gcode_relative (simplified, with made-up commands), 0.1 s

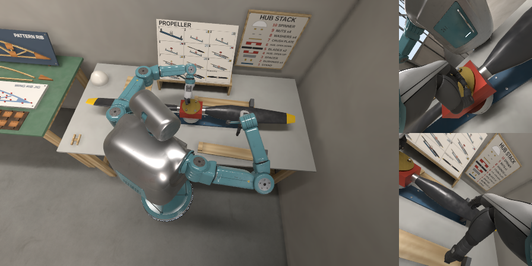R 451 -290 293, 0 0 -100, 97 26 0, 96, tips 15 -22 118, 21 115 118, 4 117 120. L 487 99 169, 1 -1 -100, 85 52 0, 2, tips 18 -34 106, 18 -57 108, 6 -45 63. Base. Camera -155 -367 1199, 42 23 -88, 55 -83 4

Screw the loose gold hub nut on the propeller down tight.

T2 G91 G1 X0.0 Y0.0 Z0.0 A0.0 B-0.1 C-4.6 S0.0
